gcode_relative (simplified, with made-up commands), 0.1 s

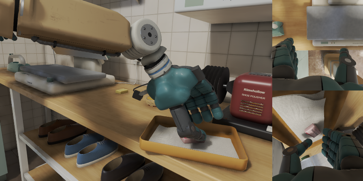R 525 -737 921, 52 -38 -76, 85 30 43, 35, tips 0 -33 180, 43 28 184, 14 28 184, -14 28 184, -43 28 184. L 441 406 1135, 41 0 -91, 0 -100 0, 156, tips 0 97 180, 43 -93 183, 14 -93 183, -14 -93 183, -43 -93 183. Camera 68 -901 1115, 74 63 -24, 65 -76 3

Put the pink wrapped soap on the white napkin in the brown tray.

T1 G91 G1 X-2.0 Y1.1 Z11.9 A0.0 B0.0 C0.7 S45.1
T1 M100 (thumb) 0.0 -3.9 -0.2
T1 M100 (index) 0.0 4.2 0.0
T1 M100 (middle) 0.0 4.4 0.0
T1 M100 (ring) 0.0 4.5 0.0
T1 M100 (little) 0.0 4.5 0.0
